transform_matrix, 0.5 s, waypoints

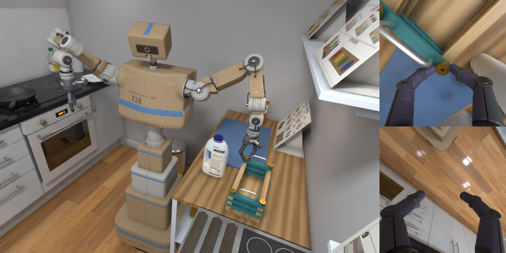R 294 -311 331, 1 0 -100, 80 61 0, 62, tips 0 -40 146, 0 39 147. L 71 582 129, 1 0 -100, 64 -76 1, 22, tips 0 19 146, 0 -19 147. Base. Camera 1076 544 837, -83 -24 -50, -32 94 7
right matrix: -0.606 0.796 0.006 0.294 0.796 0.606 -0.003 -0.311 -0.006 0.003 -1.000 0.331; gripper: 0.062; thumb: 0.000 -0.040 0.146; index: 0.000 0.039 0.147
left matrix: 0.764 0.645 0.006 0.071 0.645 -0.764 -0.003 0.582 0.003 0.007 -1.000 0.129; gripper: 0.022; thumb: 0.000 0.019 0.146; index: 0.000 -0.019 0.147
base: 0.000 0.000 0.000

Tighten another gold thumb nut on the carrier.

right matrix: -0.606 0.796 0.007 0.294 0.796 0.606 -0.003 -0.311 -0.007 0.003 -1.000 0.331
left matrix: -0.270 0.963 -0.002 0.070 0.963 0.270 0.005 0.581 0.005 0.000 -1.000 0.129; gripper: 0.029; thumb: 0.000 0.023 0.146; index: 0.000 -0.023 0.147
